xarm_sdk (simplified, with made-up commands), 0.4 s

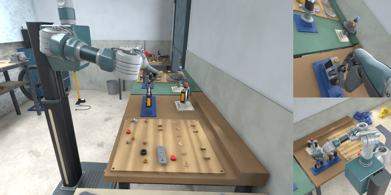R 450 148 114, 0 0 -100, 75 66 0, 8, tips 17 30 106, 18 64 108, 7 43 66, -10 40 59, -21 40 53. Base. Camera 499 -869 440, -6 92 -38, 100 7 1
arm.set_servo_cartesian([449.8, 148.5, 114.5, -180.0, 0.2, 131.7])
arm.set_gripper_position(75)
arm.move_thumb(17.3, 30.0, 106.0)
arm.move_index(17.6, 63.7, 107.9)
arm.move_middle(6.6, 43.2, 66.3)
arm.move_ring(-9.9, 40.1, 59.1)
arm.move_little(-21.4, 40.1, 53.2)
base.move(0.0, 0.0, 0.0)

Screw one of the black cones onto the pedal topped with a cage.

arm.set_servo_cartesian([448.5, 148.5, 114.3, -179.9, 0.2, 77.1])
arm.set_gripper_position(0)
arm.move_thumb(18.1, 38.1, 102.0)
arm.move_index(19.2, 52.9, 102.6)
arm.move_middle(6.6, 44.3, 62.8)
arm.move_ring(-9.9, 41.1, 57.1)
arm.move_little(-21.2, 40.8, 51.6)
base.move(-0.1, -0.1, 0.0)
